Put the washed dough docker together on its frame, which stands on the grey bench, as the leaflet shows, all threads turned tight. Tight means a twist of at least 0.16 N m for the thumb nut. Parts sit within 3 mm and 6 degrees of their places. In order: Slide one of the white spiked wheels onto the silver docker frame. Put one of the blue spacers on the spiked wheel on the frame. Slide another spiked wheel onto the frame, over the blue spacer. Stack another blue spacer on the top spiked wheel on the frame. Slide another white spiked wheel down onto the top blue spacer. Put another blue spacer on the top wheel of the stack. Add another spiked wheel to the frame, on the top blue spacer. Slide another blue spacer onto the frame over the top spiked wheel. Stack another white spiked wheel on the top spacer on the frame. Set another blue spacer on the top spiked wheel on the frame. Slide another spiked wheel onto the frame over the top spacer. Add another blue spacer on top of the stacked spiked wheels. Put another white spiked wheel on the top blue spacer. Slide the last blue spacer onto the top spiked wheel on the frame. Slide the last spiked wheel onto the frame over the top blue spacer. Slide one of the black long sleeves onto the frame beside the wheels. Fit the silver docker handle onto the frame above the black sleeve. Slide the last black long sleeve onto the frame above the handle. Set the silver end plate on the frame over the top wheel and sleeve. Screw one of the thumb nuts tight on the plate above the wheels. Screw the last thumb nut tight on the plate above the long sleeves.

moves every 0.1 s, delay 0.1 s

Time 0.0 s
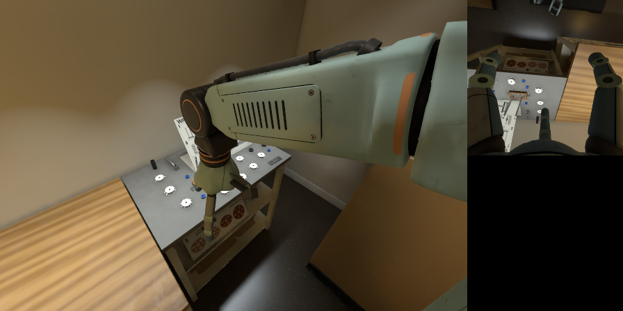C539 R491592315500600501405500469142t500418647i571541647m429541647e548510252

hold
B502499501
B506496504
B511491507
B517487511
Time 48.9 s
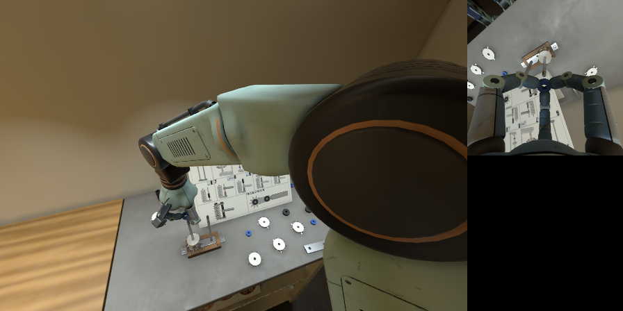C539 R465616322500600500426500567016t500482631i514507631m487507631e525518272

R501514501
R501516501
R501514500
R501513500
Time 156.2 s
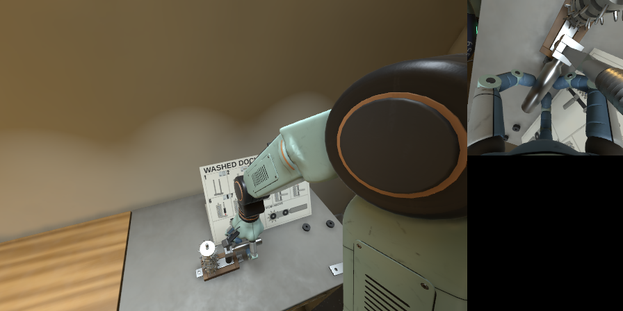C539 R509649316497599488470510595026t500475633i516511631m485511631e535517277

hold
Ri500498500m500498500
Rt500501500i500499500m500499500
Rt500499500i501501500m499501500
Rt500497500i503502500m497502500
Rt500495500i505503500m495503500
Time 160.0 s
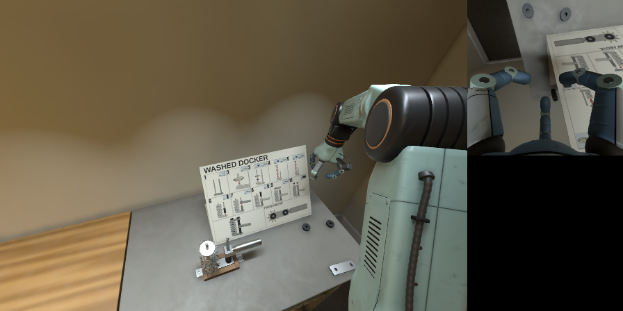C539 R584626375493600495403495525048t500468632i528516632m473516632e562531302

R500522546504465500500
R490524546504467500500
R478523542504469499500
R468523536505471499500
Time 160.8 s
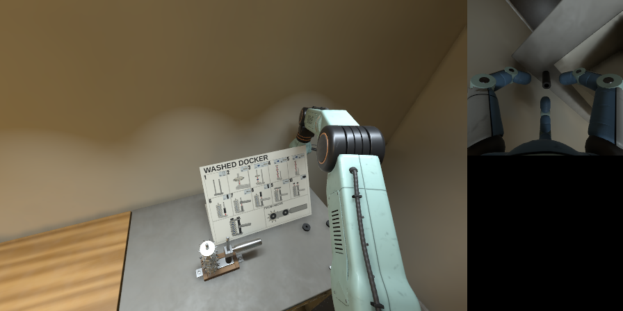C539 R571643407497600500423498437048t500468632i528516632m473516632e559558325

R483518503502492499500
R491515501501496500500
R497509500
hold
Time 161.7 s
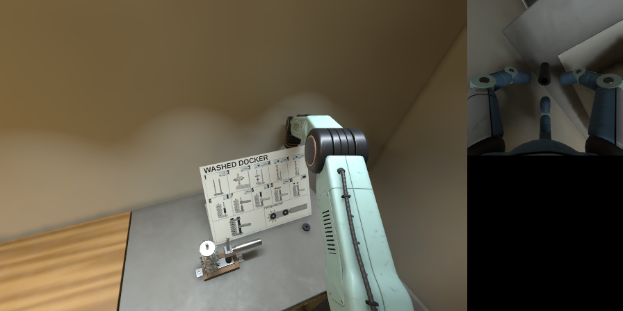C539 R562652409499600503432501426048t500468632i528516632m473516632e554559326

R502518499i490494500m510494500
R501510499t500510500i490494500m510494500
R500504500t500509500i490494500m509494500
Rt500508500i496497500m504497500
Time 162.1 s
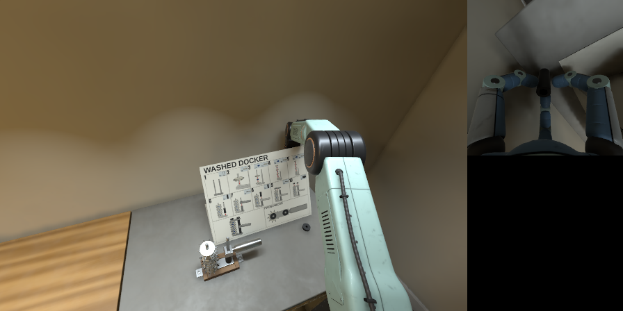C539 R563658409499600503432501426022t500481633i517510633m484510632e555562327

Rt500498499i498499498m502498498
R500500500t500501495i493496493m508495493
R500494499t500505494i488493490m512492490
R503486499500501500500t500508494i487493491m513493490
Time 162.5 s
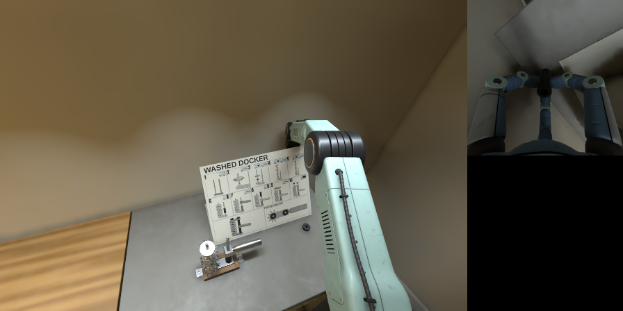C539 R563658409499600503432501426017t500482633i514508632m486508633e555562327

R513477500499505500500i488494492
R523471499498511501500
R532470492497519502500
R537472484497525503500
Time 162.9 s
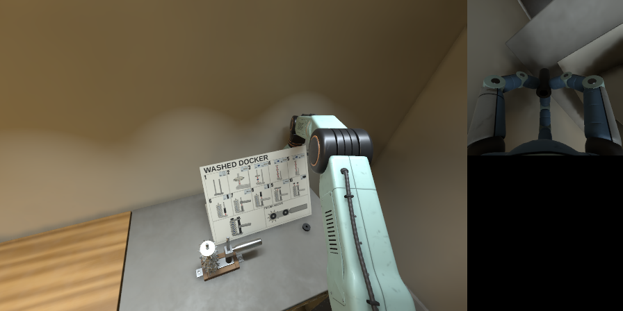C539 R568649408498600502426500432016t500482631i513507632m487508632e557559326

R536473476498528503500
R533474469498529502500
R525475463498529501500
R516475459498529501500
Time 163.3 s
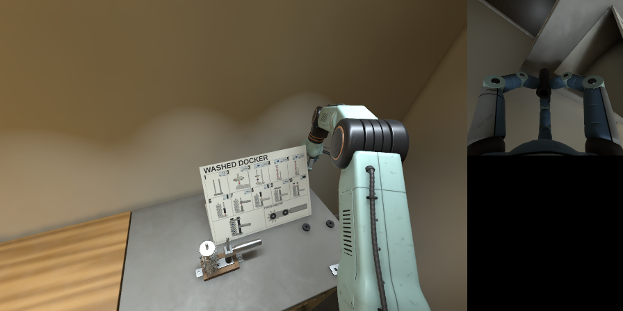C539 R583638398494600501406495467016t500482631i513507632m487508632e564549318

R506475457498529501500
R497477457498528500500
R492481462498523500500
R490485468499517500500i489493492m512493491
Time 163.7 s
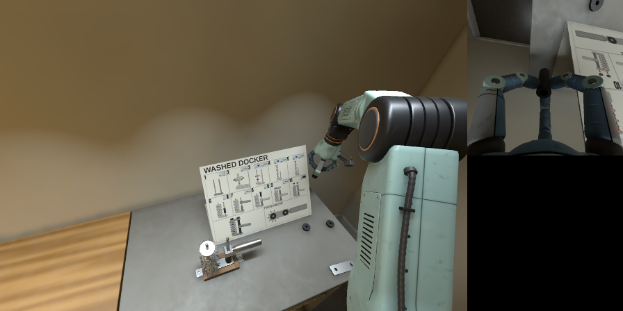C539 R587627380493600502401493510016t500482631i513507632m487508632e563533304

R488488474499510500500
R485490477499504500500
R482492480
R479493480500498499500
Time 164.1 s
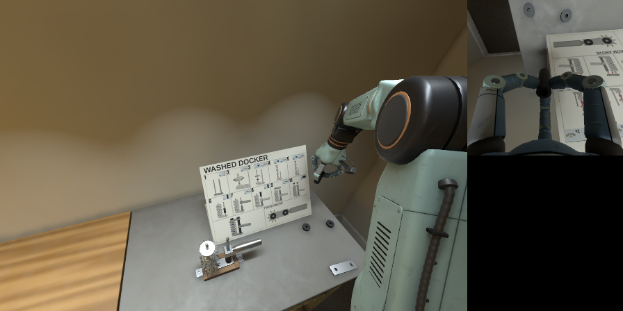C539 R581621367494600502404493527016t500482631i514507632m487508632e557522290

R473492478500496499500
R467492476500494499500
R462492474500493499500
R459491472500492499500
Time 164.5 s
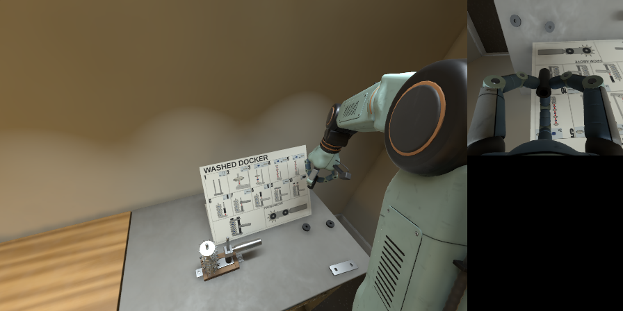C539 R568618357496600503402495521016t500482631i514507632m487508632e551516278

R458491471500491500500
R457492471500491500500m511492491
R456492471500491499500
R457492472500491499500
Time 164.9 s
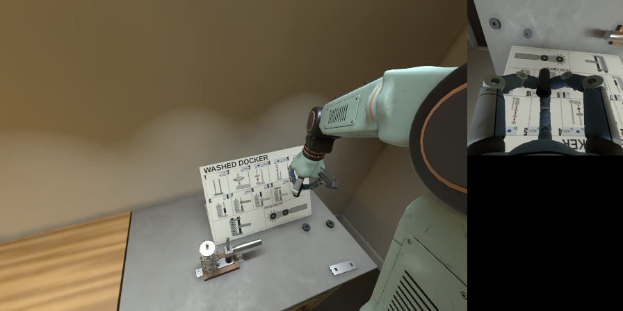C539 R552615346496600503401496509016t500482631i514507632m487507632e547513267

R456492472500491500500
R457492472499491500500
R457492472499491499500
R457492472500491499500
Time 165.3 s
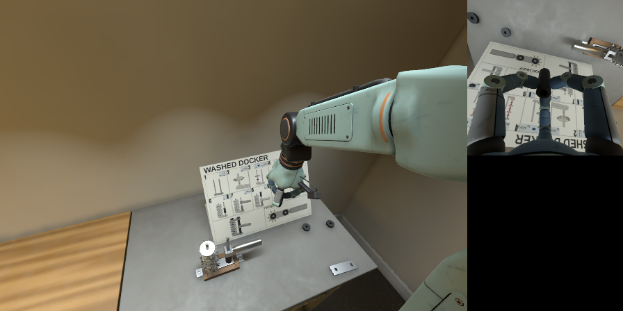C539 R533612334498600503400498496016t500482631i513507632m487507632e546510255

R456491472500491500500
R456492471499491500500
R458492473499491499500
R461493475500492499500
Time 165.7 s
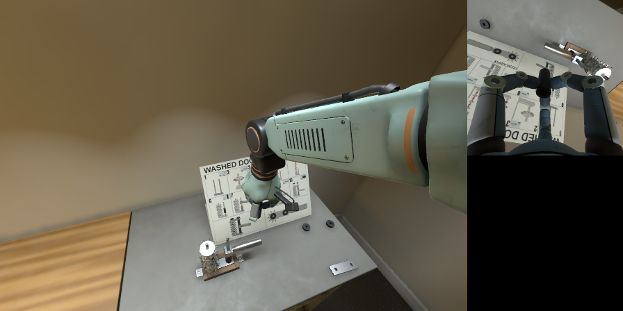C539 R515608322500600504402500483016t500482631i513507632m487507632e549510248

R466494479500493500500
R471495482499494500500
R478496487499495500500
R484497490
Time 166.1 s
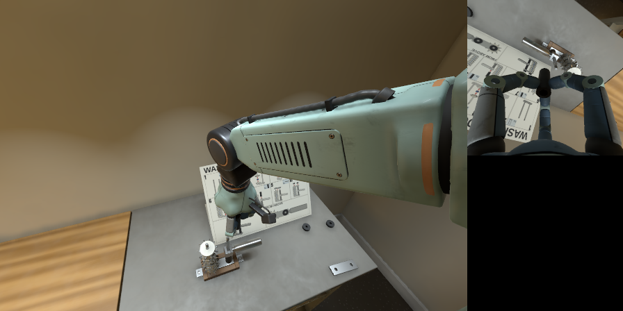C539 R500605312501600504404502472016t500482631i513507632m487507632e551510249

R491498495499498501500
hold
hold
R500500500
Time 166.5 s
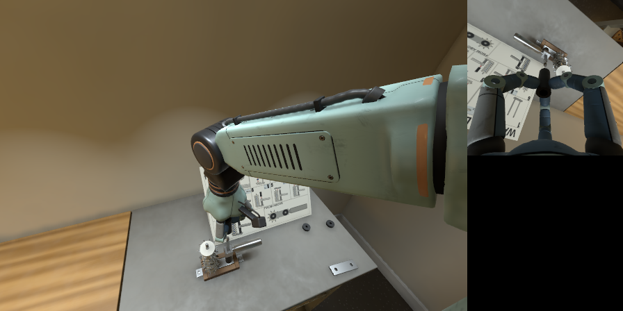C539 R495605309501600503405502469016t500482631i513507632m487507632e551510250

hold
hold
Rt500508496i489493492m511491491
hold
hold
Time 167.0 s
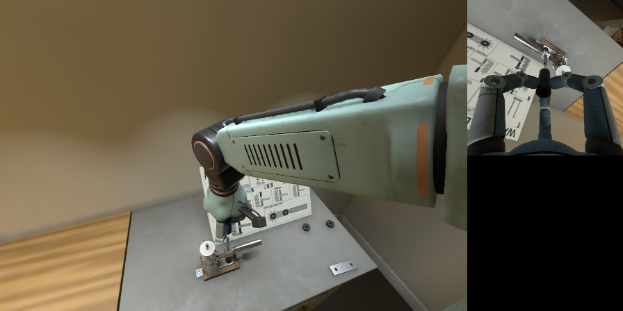C539 R495605309500600503405501469016t500482632i513507632m487507632e551510250

hold
hold
R499510501
R499520501
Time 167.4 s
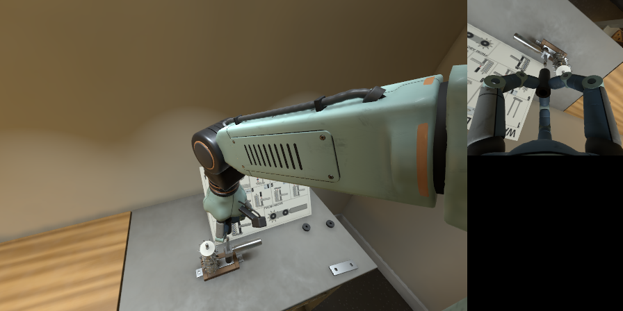C539 R495605309500600503405501469016t500482632i513507631m486507632e551510250

R499522501
R500519500
R500516500
R500516500
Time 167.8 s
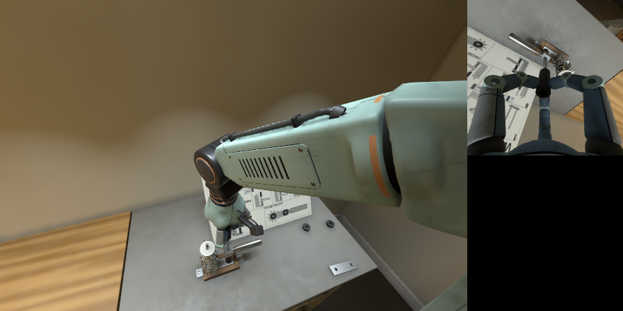C539 R495614310501600503405501469016t500482632i513507631m486507632e548510253

R500518500
R500522500
R500525500
R500525500t500508495i490492493
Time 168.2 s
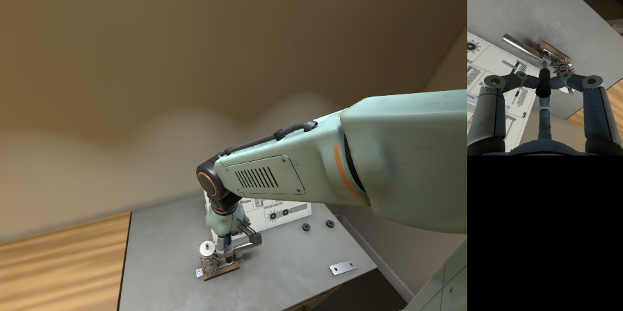C539 R495623310500600503405501469016t500482632i513507631m486507632e545511256

R500516500
hold
hold
hold
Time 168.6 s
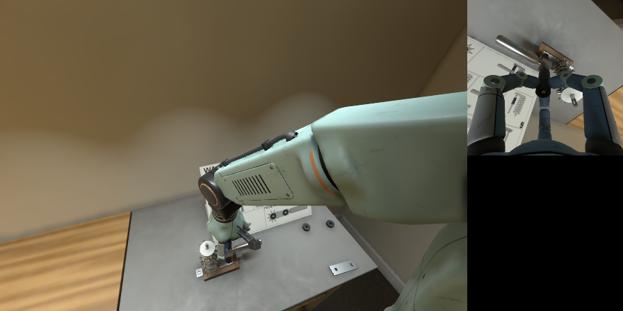C539 R495628310500600503405501469016t500482632i514506632m487506632e542511259

R500507500t500504498i495496497m506496496
R500514500t500501500i499500500m501500500
R500513500t500498500i502501500m498501500
R500507500t500496500i504502500m496502500
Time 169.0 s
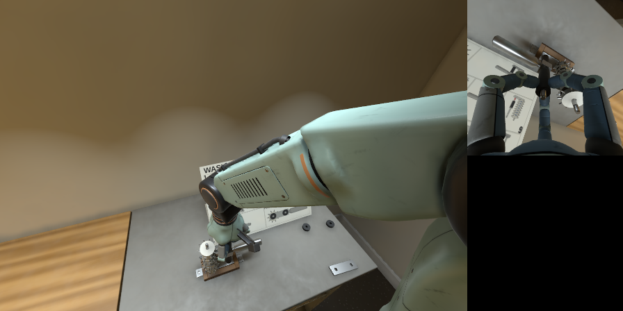C539 R495632310500600503405501469017t500481632i514506632m486507632e541512261

R501496500t500490500i510506500m490506500
R500484500t500483504i516510502m485509502
R500471500t500489503i512509503m488508503
R503464500500502500500
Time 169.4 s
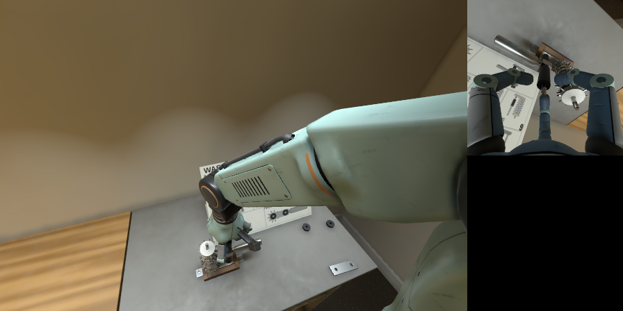C539 R495628310500600503405501469043t500468634i525513633m475513633e541511260

R519473500500510500500i502502501
R536489501500518500500
R546505502499522500500
R549515502499524500500
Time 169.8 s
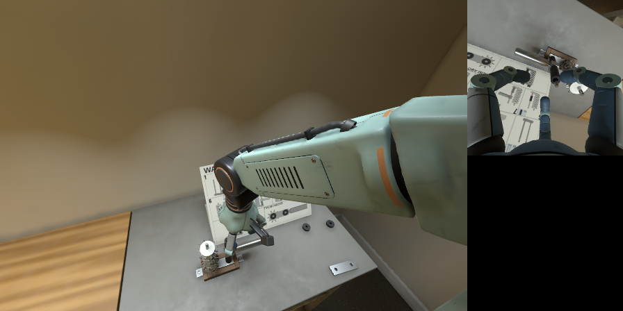C539 R505619310500600503401501487052t500466635i529517635m471517635e549510251

R549519502499524500500
R548520501499523500500
R548521501499524500500
R549521502500524499500
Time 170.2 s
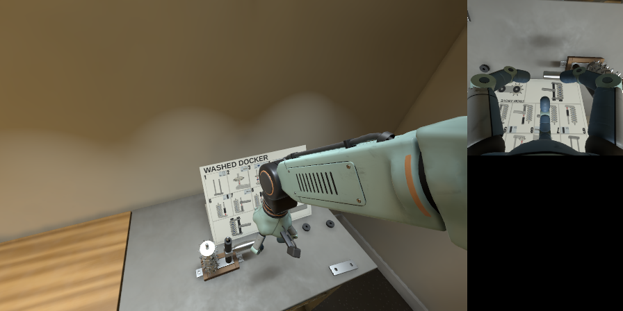C539 R526627311499600501402499521052t500466635i529517635m471517635e549510247

R549521502500524499500
R548522501499523499500
R549522501499524499500
R548522501500524499500
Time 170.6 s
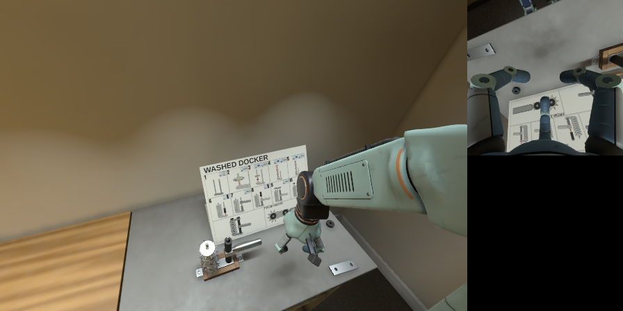C539 R547636311499600500416499554052t500466635i529517635m471517635e546510251

R548522500500523499500
R548523498500523499500
R548524497500524499500
R546524496500523499500
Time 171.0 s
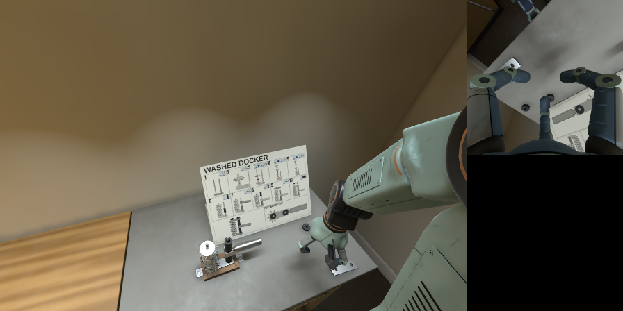C539 R570647310499600500444499583052t500466635i529517635m471517635e550513267

R544525495500522498500
R540525494500520498500
R532525495500516499500
R524523497500512499500
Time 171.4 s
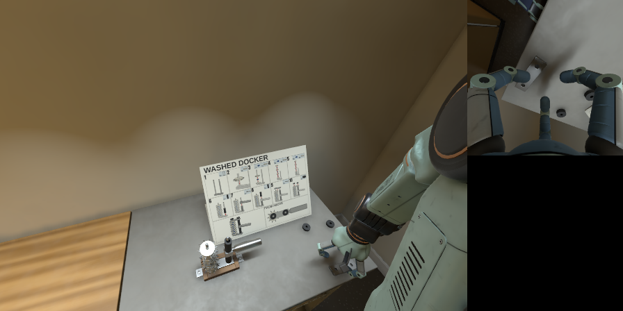C539 R586656308499600500468500595052t500466635i529517635m471517635e558516276

R515520498500508499500
R507516499
R502509499500501499500
R500503500
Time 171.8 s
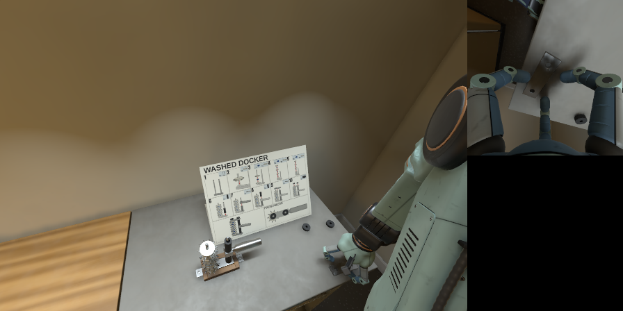C539 R591664307500600500477500597052t500466635i529517635m471517635e566521285

hold
R500500500
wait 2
R501509500t500513498i490494498m510494498
R501516500500499500500
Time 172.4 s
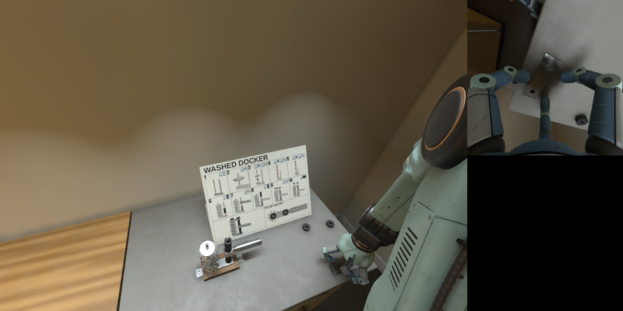C539 R591664307500600500477500597052t500466635i529517635m471517635e566521285

R501512500t500511498i491495498m509495498
Rt500496500i498499499m502499499
R500504500t500507498i496496498m503497498
Rt500509496i494495496m506495496
